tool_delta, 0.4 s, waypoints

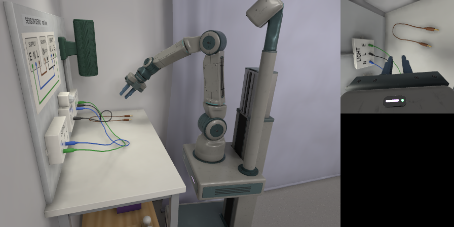R -244 331 1164, -68 73 0, 68 63 38, 25. Base. Camera 507, 1 35 94, 100 -3 0

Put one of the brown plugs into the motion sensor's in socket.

R506525501474513544500 B500500500
